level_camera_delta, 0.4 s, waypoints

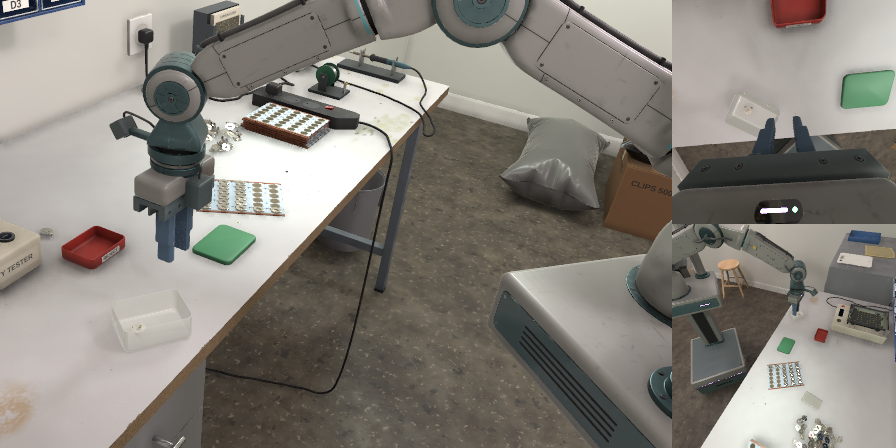R -143 520 768, 0 100 0, 40 0 92, 25. Camera 1356, 7 51 86, 99 -14 0

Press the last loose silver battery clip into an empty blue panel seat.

R472526435500460500500
